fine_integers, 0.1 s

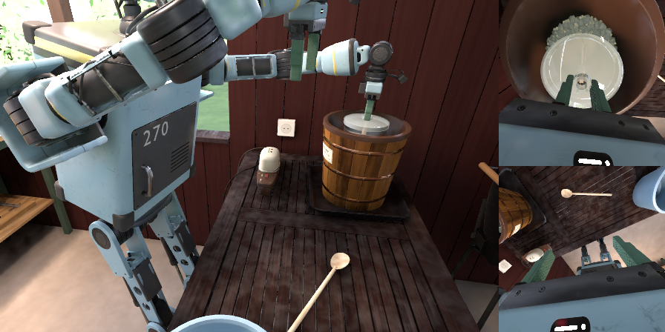R 430 39 561, 0 0 -100, 0 -100 0, 110. L 556 512 335, -2 0 -100, 6 -100 0, 31. Base. Camera 585 -594 675, -36 81 -47, 92 40 0
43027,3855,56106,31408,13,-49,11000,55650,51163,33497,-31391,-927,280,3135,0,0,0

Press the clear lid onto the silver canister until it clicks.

43005,3877,56118,31406,12,-47,11000,55647,51197,32715,-31393,-930,261,0,-1,-12,0
